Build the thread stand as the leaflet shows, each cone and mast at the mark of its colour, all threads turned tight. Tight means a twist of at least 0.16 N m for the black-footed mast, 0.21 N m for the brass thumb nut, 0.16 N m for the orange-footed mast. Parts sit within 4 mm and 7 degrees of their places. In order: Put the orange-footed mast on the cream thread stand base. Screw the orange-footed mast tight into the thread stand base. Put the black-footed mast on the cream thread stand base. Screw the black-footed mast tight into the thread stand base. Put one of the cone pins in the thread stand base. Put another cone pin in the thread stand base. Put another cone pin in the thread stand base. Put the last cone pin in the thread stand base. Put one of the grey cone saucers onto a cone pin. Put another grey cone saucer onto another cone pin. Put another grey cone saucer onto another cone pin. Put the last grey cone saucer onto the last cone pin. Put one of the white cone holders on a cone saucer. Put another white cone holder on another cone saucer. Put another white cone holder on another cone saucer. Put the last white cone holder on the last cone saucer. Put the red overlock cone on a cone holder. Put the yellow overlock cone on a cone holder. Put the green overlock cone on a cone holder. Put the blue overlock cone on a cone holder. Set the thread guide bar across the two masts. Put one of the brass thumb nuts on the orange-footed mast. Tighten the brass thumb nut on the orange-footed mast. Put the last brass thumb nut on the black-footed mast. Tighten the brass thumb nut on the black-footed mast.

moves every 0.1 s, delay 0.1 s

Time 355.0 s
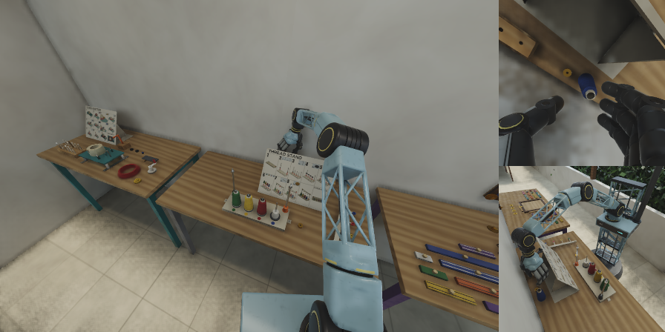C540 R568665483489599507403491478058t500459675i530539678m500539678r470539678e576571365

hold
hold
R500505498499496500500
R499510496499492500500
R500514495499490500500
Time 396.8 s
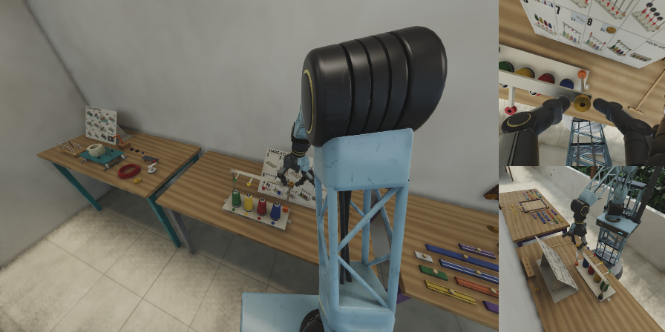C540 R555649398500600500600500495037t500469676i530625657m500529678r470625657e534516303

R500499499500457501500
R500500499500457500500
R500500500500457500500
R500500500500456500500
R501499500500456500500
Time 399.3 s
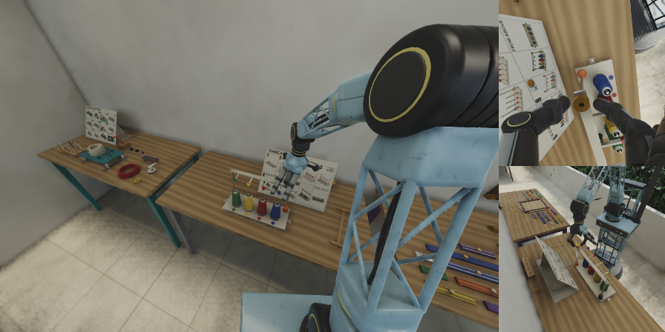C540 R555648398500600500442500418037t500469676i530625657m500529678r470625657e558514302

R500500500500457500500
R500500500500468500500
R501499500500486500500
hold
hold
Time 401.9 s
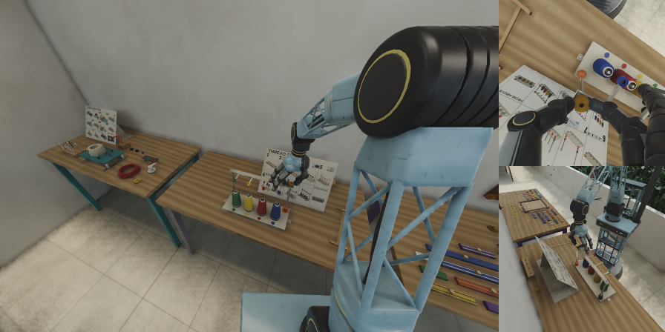C540 R555649398500600500400500498020t500477675i530595675m500520678r470597675e554514302

R500499500500543500500e489500499
R500499500500543500500
R500499500500543500500
R500499499500543500500
R500499499500543500500
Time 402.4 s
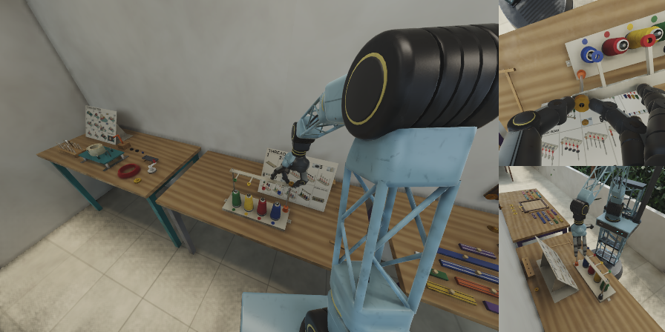C540 R555648398500600500430500572020t500477675i530594676m500520678r470594676e549514302

R500499500499543500500
R500499500499544500500
R500499500500544500500
R500499499500543500500
R500499499500543500500
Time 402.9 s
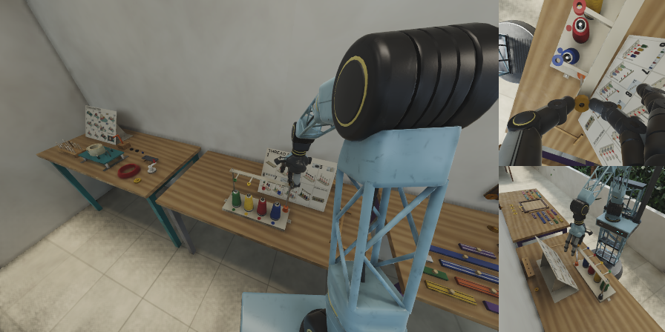C540 R555648398500600500505500600020t500477675i530594676m500520678r470594676e546514302

R500499500499543500500
R500499500499543500500e488501501
R500499500500543500500
R500499499500543500500
R500499499500543500500
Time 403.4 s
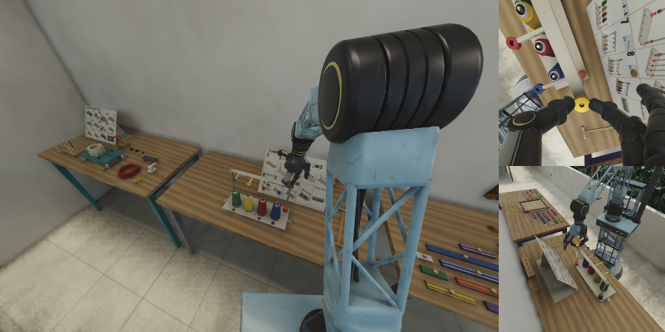C540 R555649398500600500576500565020t500477675i530594676m500520678r470594676e540514302

R500499500500544500500
R499499500500545500500
R500499500500545501500
R500499500500545501500
R500499500499545500500e484504502
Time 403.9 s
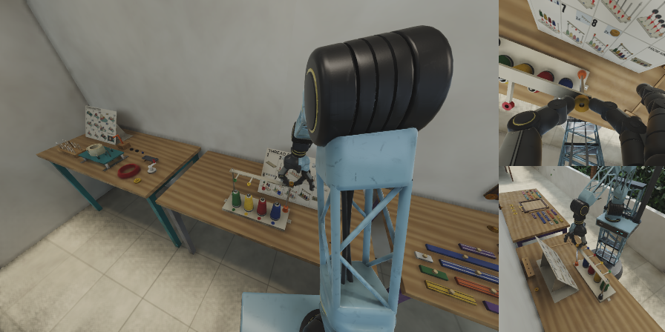C540 R555649398500600500599500486020t500477675i530594676m500520678r470594676e535515303

R499499500499545500500
R499499500500545500500
R500499499500545500500
R500499500500546500500
R500499500500547500500
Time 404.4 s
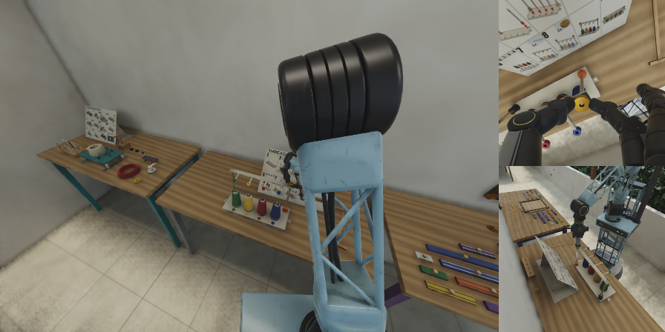C540 R555648398500600500554500416020t500477675i530594676m500520678r470594676e527517303

R500499500500547500500e477507503
R500499500500546500500
R499500500500540500500e470512505
R500499499500531500500t500522491m500465483e464517506
R499499500500518500500t500509497m500485495
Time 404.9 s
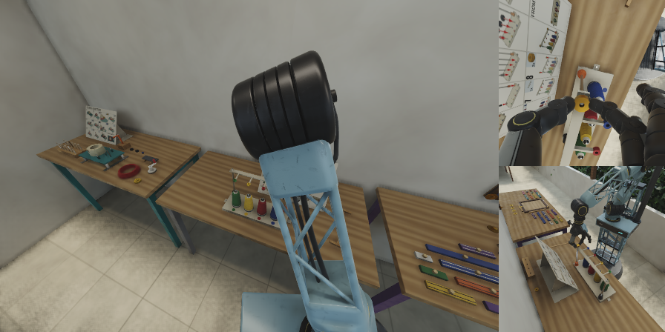C540 R555649398500600500475500403020t500477675i530594676m500520678r470594676e514522306

R500499500500507500500t500499500m500500501
Rm500501500
R500500500
Rt500500499m500500499
Rt500498499i500502499m500502499r500502499
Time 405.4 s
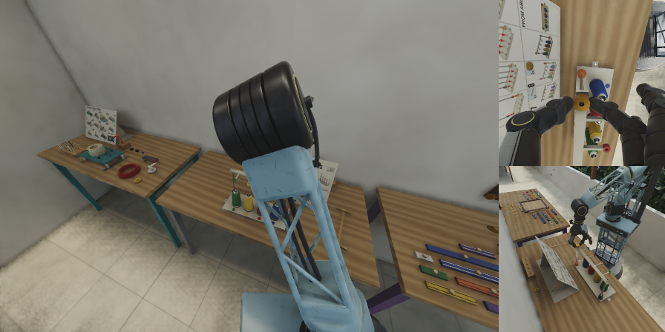C540 R555648398500600500465500406024t500475676i530594676m500523678r470594676e508525307

Rt500494500i500509496m500506500r500509496
Rt500493500i500516492m500507500r500519490
Rt500496500i500517490m500504500r500520488
R500500500500498500500t500499500i500516489r500517488
R500500500500483500500i500514490r500512491
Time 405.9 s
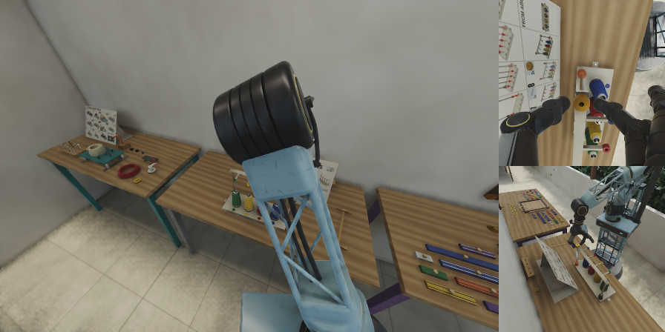C540 R555648398500600500465500406037t500469675i530611667m500529678r470613666e508525307

R501500500500464500500r500508493
R501499500500454500500i500507495r500505496
R500499500501452500500
R499499500501452500500
R500499499500452500500
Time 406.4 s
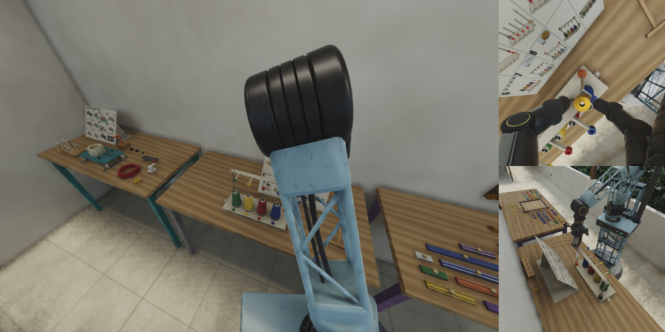C540 R555648398500600500536500407036t500469675i530624658m500529678r470625657e518521305

R500500500500453500500i500501499
R500500500500454500500
R500499500500454500500e515495498
R501499500501455500500i500502498
R500500500501455501500
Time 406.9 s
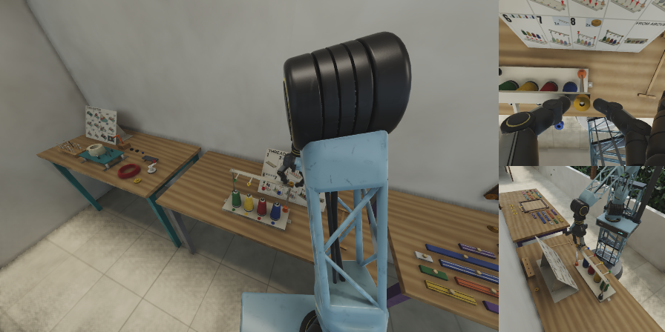C540 R555648398500600500595499469036t500470675i530623659m500529678r470624657e528517304

R500500499500455501500
R500500499500456500500
R500499500500456500500
R501499500500456500500
R501500500500457500500
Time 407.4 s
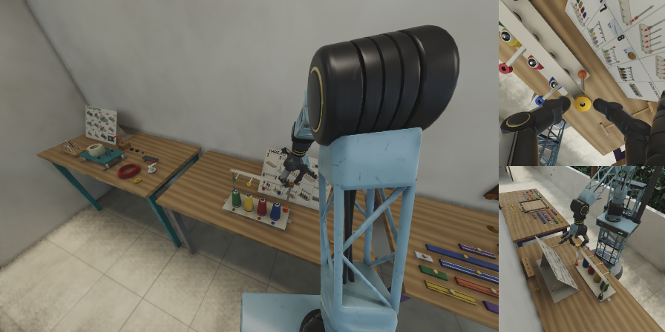C540 R555648398500600500586500551036t500470675i530623659m500529678r470624657e536515303

R500500500500457500500
R500500500500456500500
R500500500501456500500
R500500500501457500500e506499498
R500499499500457500500
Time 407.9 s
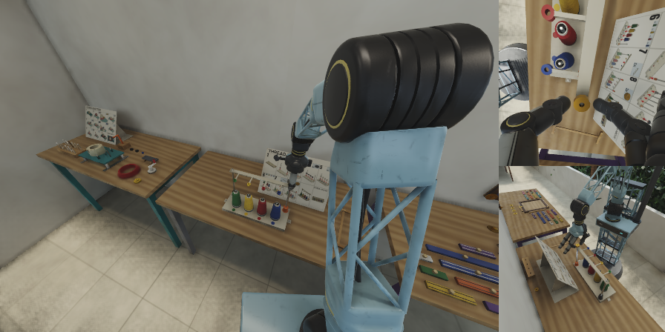C540 R555649398500600501520499598036t500470675i530623659m500529678r470624657e542514302

R500500500499457500500
R501500500500457500500
R500500500500456500500
R500500500500456500500
R500500500500456500500
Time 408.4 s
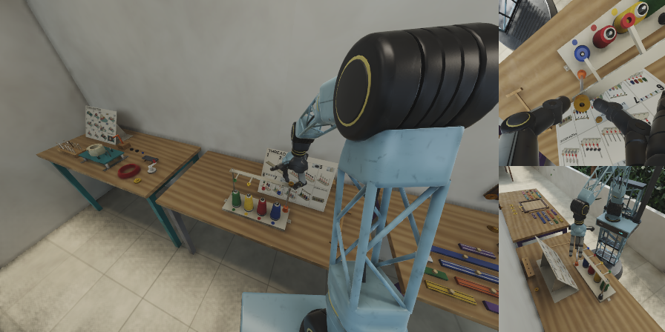C540 R555648398500600500435500576036t500470675i530623659m500529678r470624657e547514302

R500500500500457500500
R500499500500457500500
R501500500500457500500
R501500500500456500500
R500500500500456500500
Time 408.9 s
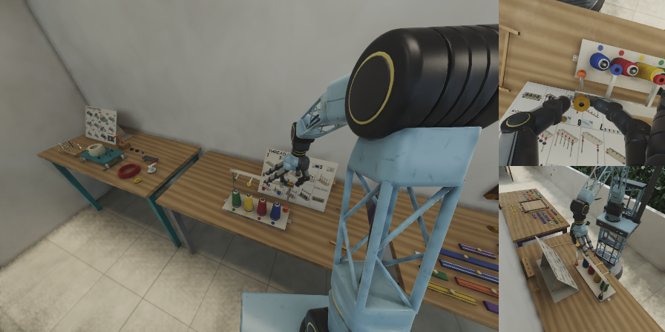C540 R555649398500600500401500512036t500470675i530623659m500529678r470624657e551514302

R500499500500457500500
R500500500500457500500
R500500500500456500500
R500500500500456500500e504500500
R500500500500457500500
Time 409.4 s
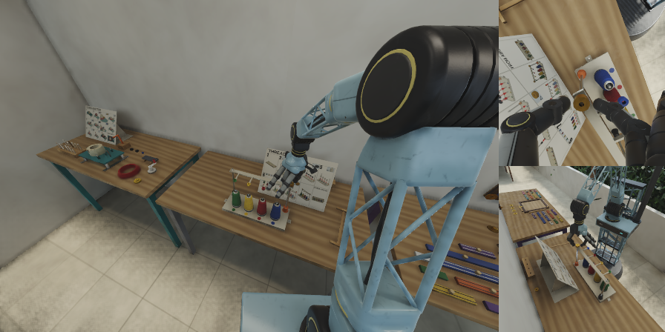C540 R555648398500600500424500435036t500470675i530623659m500529678r470624657e555514302

R500500500500460500500
R501500500500467500500
R500500500500472500500
R499500500500474500500
R500500500500481500500
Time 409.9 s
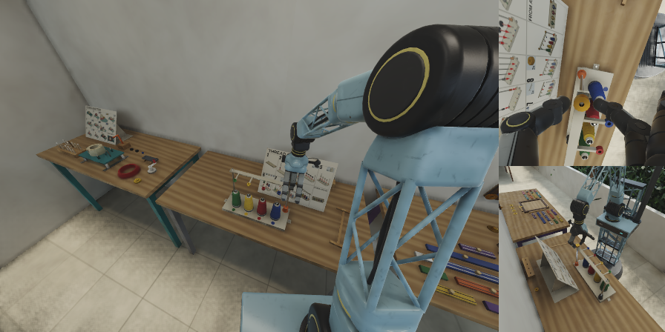C540 R555648398500600500481500402036t500470675i530623659m500529678r470624657e558514302

hold
hold
Rt500499500i500502498
Rt500502500m500497500
Rt500506500m500493500
Rt500509500m500490500
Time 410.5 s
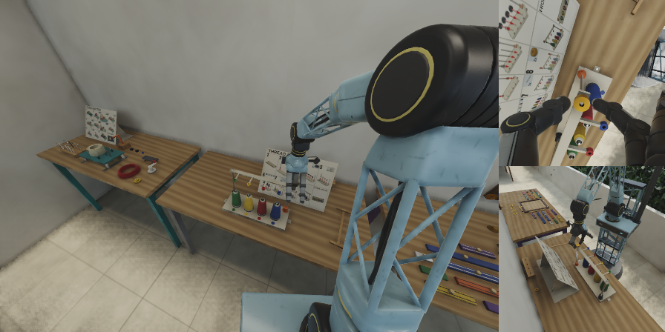C540 R555648398500600500492500400034t500470675i530622659m500527678r470624657e559514302

Rm500494500
Rt500506499i500501499m500490497r500498502
Rt500514494i500498501m500476489r500494505
Rt500523489i500495504m500462480r500493506
R500499500t500524489i500493505m500463480r500492506
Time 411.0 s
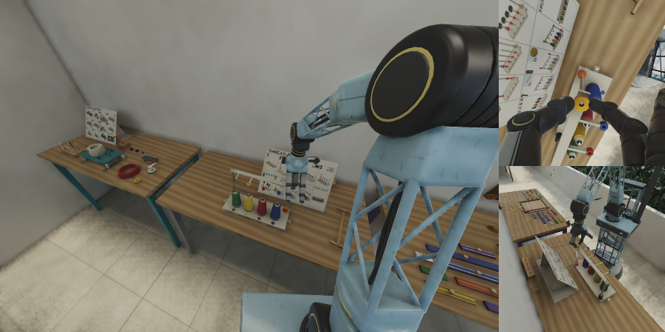C540 R555649398500600500492500400020t500477675i530618663m500520677r470621660e559514302

R500499500500507500500t500525489i500494504m500462480r500492506
R500499500500518500500i500496502r500492506
R500499500500529500500r500492505
R500499500500538500500i500503498r500492505
R500499500500542500500i500504497r500492505
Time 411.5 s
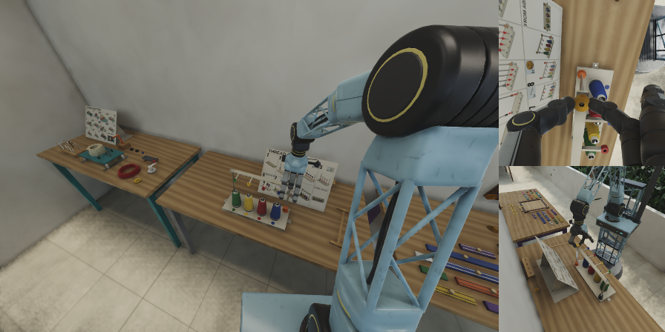C540 R555649398500600500461500408019t500478675i530604673m500520677r470609669e558514302

R500499500500543500500r500492505
R500499499500543500500
R500499499500543500500
R500499500500543500500
R500499500500544500500
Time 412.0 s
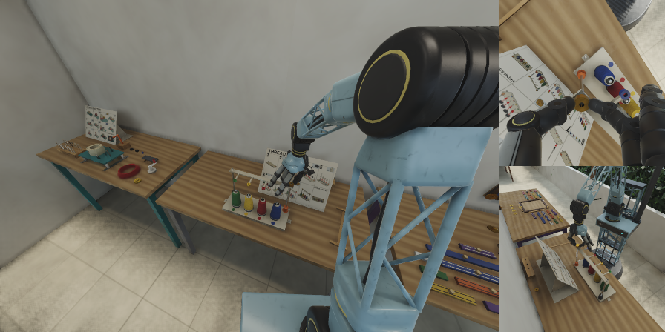C540 R555649398500600500406500466019t500477675i530602674m500520677r470600675e554514302

R500499500500544500500
R500499499500543500500
R500499499500543500500
R500498500500543500500
R500499500500543500500
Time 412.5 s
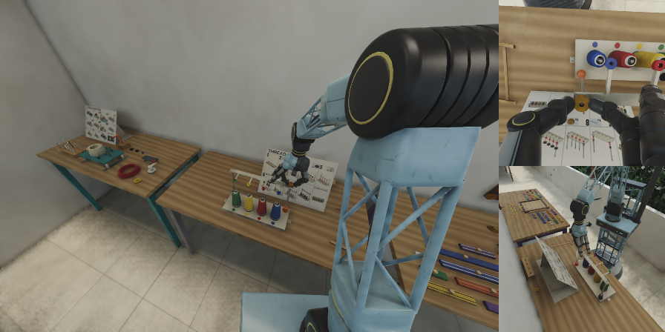C540 R555649398500600500411499546019t500478675i530602674m500520677r470600675e551514302

R500499499500543500500
R500498499499543500500
R500499500499543500500
R500499500500544500500
R500498499500544500500
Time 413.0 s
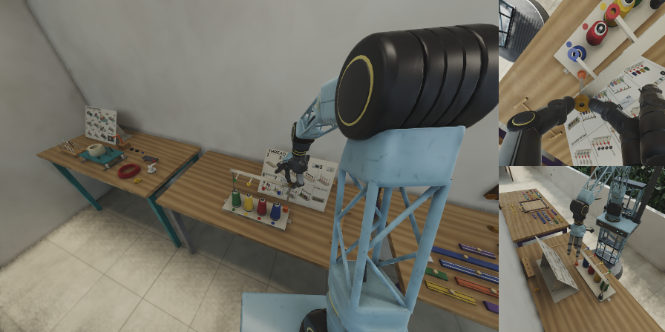C540 R555649398500600500473500596019t500478675i530602674m500520677r470600675e547514302

R500499499500543500500e488501500
R500499500500543500500
R499498500500543500500
R500499500499543500500
R500499500499543500500
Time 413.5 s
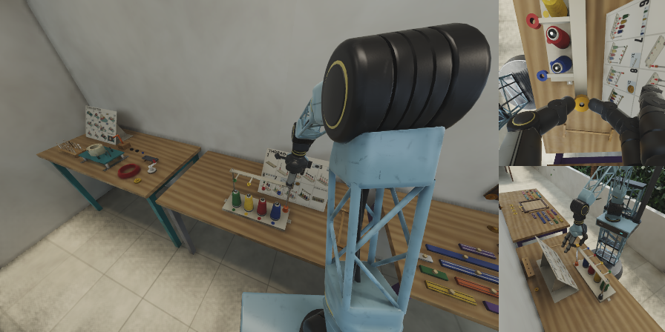C540 R555649398500600500552500586019t500478675i530602674m500520677r470600675e541514302

R499498500500543500500
R500498499500543500500
R500499500500544500500
R500499500500545500500
R500498500500545500500
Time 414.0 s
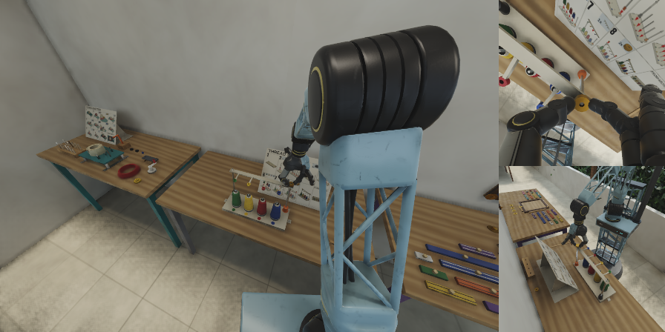C540 R555649398500600500598500520019t500478675i530602674m500520677r470600675e536515303

R500499500500545500500e485503501
R500499500500545500500
R499499500500545500500
R500499500500545500500
R500499500500545500500
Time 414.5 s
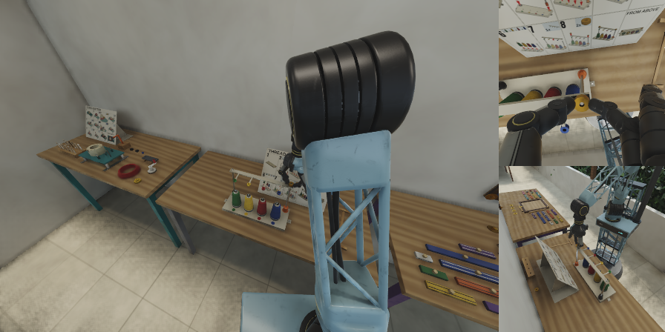C540 R555649398500600500579500439019t500478675i530602674m500520677r470600675e529517303

R500499500500546501500
R500499500499547501500e478508503
R500499500499547500500
R499499500500546499500
R500499499500540500500e471512504
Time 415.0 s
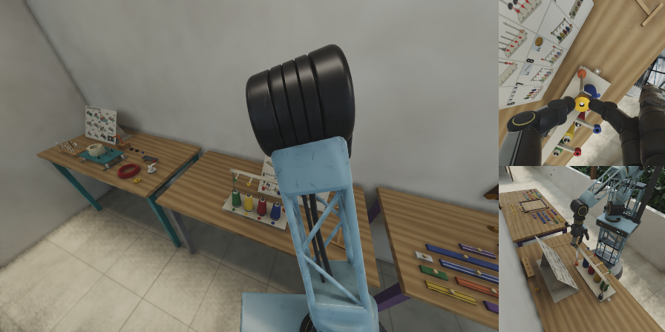C540 R555648398500600500504500400019t500478675i530602674m500520677r470600675e518520305

R500499499500531500500t500521491i500506497m500467484e463517507
R499499500500518500500t500509497i500502499m500486495
R500499500500507500500t500499500i500499500m500500501
Rm500501500e496503501
Ri500498501
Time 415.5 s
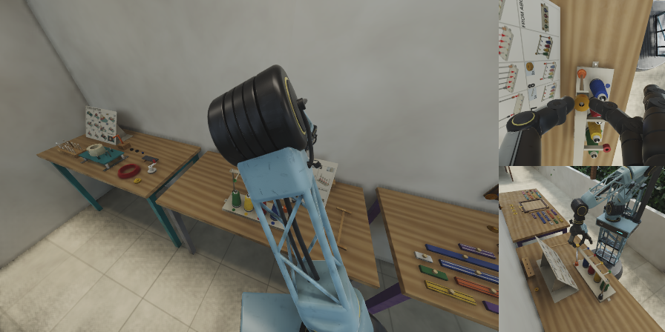C540 R555649398500600500464500407023t500476675i530603673m500522678r470600675e506526307

Rt500500499m500500499
Rt500498500i500504498m500502500r500505497
Rt500495500i500504498m500505500
Rt500495500r500504498
Rt500497500i500506496r500507496
